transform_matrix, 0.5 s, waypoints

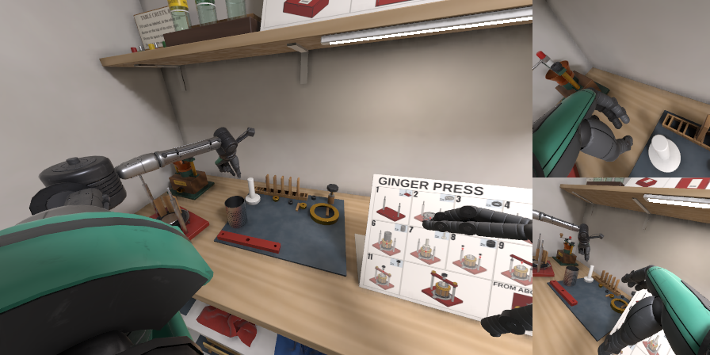R 374 1 272, -4 64 -77, 49 68 54, 96, tips 15 -12 123, 21 106 124, 4 106 125, -13 107 122, -28 104 102. L 462 643 157, 25 -3 -97, -14 -99 -1, 18, tips 15 -30 124, 24 -63 125, 6 -63 125, -10 -40 66, -22 -39 59. Base. Head 46 26. Camera 106 66 504, 58 64 -49, 71 -70 -7
right matrix: -0.869 0.493 -0.042 0.374 0.355 0.681 0.640 0.001 0.344 0.542 -0.767 0.272; gripper: 0.096; thumb: 0.015 -0.012 0.123; index: 0.021 0.106 0.124; middle: 0.004 0.106 0.125; ring: -0.013 0.107 0.122; little: -0.028 0.104 0.102
left matrix: 0.957 -0.142 0.253 0.462 -0.139 -0.990 -0.028 0.643 0.254 -0.008 -0.967 0.157; gripper: 0.018; thumb: 0.015 -0.030 0.124; index: 0.024 -0.063 0.125; middle: 0.006 -0.063 0.125; ring: -0.010 -0.040 0.066; little: -0.022 -0.039 0.059
base: 0.000 0.000 0.000
head: 0.799 0.452

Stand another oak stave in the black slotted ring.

right matrix: -0.869 0.493 -0.042 0.375 0.355 0.681 0.641 0.001 0.345 0.542 -0.767 0.272
left matrix: 0.880 0.419 0.223 0.581 0.406 -0.908 0.105 0.597 0.246 -0.002 -0.969 0.135; ring: -0.010 -0.040 0.065; little: -0.021 -0.039 0.059
head: 0.797 0.450
